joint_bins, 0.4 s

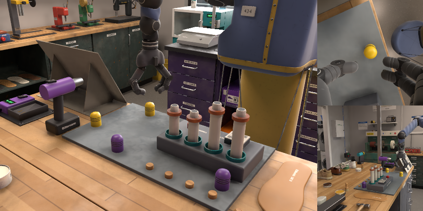R joints 117 46 -127 131 -65 3 14, 570 -251 992, 0 1 -100, -91 41 0, 48, tips 0 -36 159, 15 34 160, -15 34 160. Torso joints 756. Base. Camera 1459 472 1428, -73 -56 -39, -61 79 0

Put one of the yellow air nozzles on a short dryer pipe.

111 134 136 126 122 117 123 80 128 128 128 128 128 128 128 128 128 129 128 128 128
